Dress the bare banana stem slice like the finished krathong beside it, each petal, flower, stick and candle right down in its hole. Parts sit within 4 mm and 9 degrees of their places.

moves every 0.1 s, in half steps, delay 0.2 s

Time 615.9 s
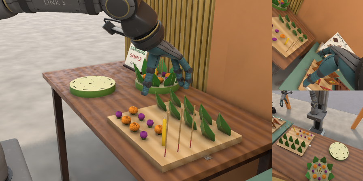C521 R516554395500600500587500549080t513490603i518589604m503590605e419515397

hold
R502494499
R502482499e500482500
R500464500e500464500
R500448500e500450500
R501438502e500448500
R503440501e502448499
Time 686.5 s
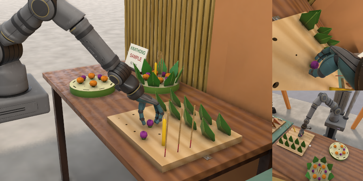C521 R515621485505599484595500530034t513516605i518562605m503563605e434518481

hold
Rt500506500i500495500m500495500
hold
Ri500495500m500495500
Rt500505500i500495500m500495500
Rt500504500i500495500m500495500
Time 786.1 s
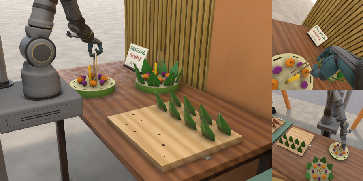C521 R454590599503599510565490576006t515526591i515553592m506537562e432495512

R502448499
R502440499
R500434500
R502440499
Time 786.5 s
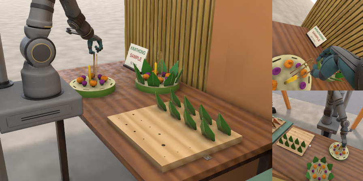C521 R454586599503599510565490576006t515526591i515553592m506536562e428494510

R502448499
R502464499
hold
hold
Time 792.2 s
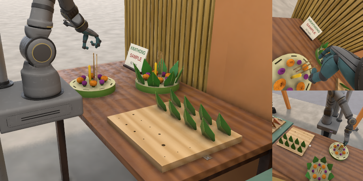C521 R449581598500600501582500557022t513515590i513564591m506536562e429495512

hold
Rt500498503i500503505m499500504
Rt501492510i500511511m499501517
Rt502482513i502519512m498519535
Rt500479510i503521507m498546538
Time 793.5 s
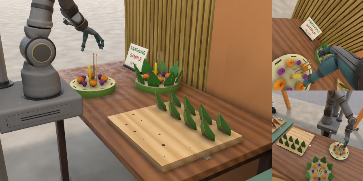C521 R449579598500600500582500557080t513491604i518586605m503586605e429494511

R569486452501502497500t500510500i500489500m500488500
R603498440502502495500t500511500i500489500m500488500
R628510438504502494500t500512500i500488500m500488500
R644518440505502491500t500511500i500488500m500488500
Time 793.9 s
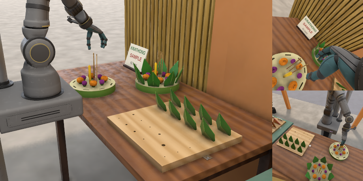C521 R457576592501600501582499557053t513505605i518570605m503571605e424493507

R651522445507502491500t500510500i500495500m500495500
R654522448508502488500t500509500i500495500m500495500
R655522450508502488500t500501499i500497499
R653522446508504488500t500502499i500494499m500496499
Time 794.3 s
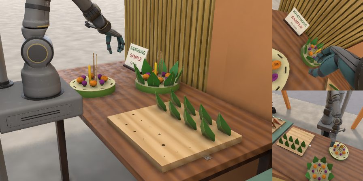C521 R478578583505600503583494556030t513516605i518559606m503559605e425493505

R648522440508504488500i500499500m500499500
R639522428508504488500t500505500i500499500m500499500
R629522415508502488500t500504500
R614524400508502488500t500502500i500501500
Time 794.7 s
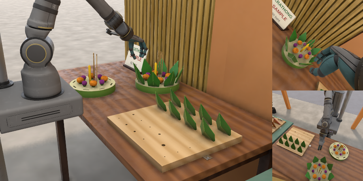C521 R505583574512599508583486554022t513520604i518554605m503556605e437495505

R602522388508502488500t500501500i500499500m500498500
R590518373509502485500t500499500i500501500m500499500
R579516363509502485500
R565518351507502486500m500501500
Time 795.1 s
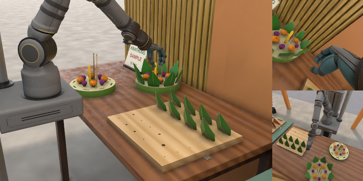C521 R526587558518598512583478552019t513523604i518555605m503556605e449500496

R557518346507504486500
R551520344508504488500
R551522344508504488500
R554524345506502489500
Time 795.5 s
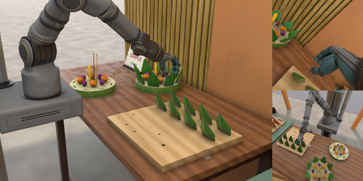C521 R539591530527595517581468549020t513523604i518556605m503556605e454509471

R557524348504502490500
R564530363503502492500
R569536384
R566552425501500497500
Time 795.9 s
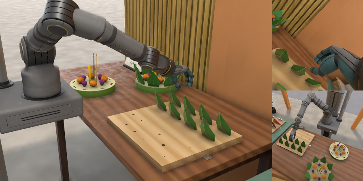C521 R549595503533592520579461547020t513523604i518556605m503556605e451524451

R556566463
R543570493
R532566508
R523552512
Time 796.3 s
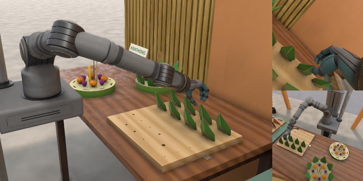C521 R559604490535591521579459547020t513523604i518556605m503556605e454538446

R515538511
R509522505
hold
R501502502
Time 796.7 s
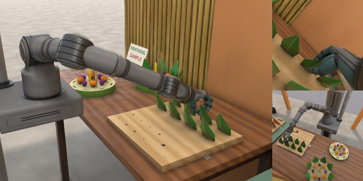C521 R563612492535591521579459546020t513523604i518556605m503556605e460547447

hold
hold
hold
R500500500
hold
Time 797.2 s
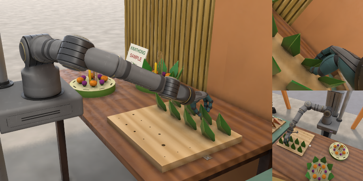C521 R563614492535591521579459546020t513523604i518556605m503556605e460548447

R498500501
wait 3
Rt500503500i500497500m500495500
Rt500504500
Ri500496501m500495500
Rt500503501i500496501m500495500
Rt500503500i500495500m500495500
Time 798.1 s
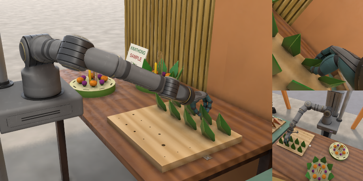C521 R563614492535591521579459546016t513525604i518554605m503553605e460548447

Rt500504501i500493500m500495500
Rt500505500i500493500m500499500
Rt499505500i500496500
Rt500503499i500496498m500497499
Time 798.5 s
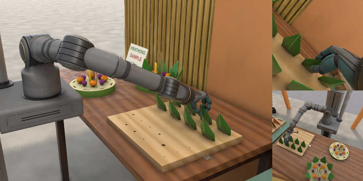C521 R563614492535591521579459546009t513528605i518549606m503549606e460548447

Rt500507497i499494497m500495498
R501494502i499493497
R500476500t500508497
R498448501
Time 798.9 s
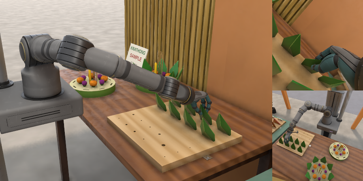C521 R563614492535591521579459546005t513529605i518547606m503548606e460548447

R496414502500498500500t500506498i500495498m501497499
R489392511500492500500e482416514
R473378522500482500500e472410516
R450382541497468499500i500497499e461418510
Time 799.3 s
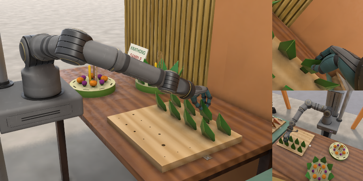C521 R563606492535591521579459547005t513529604i517546606m503547606e459542448

R423402560497456499500
R403430578496446500500t501508498i500496499
R388464589497440499500t501509497i499495498
R380490592497438497500m500496498
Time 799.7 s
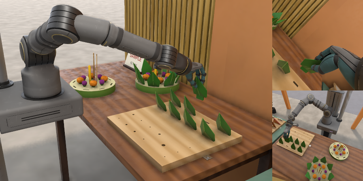C521 R556586498532591525570460559005t513529604i518546606m504547606e453528450

R377508595497436497500
R377514595497436497500
R378518597497436497500
R378518597498436496500
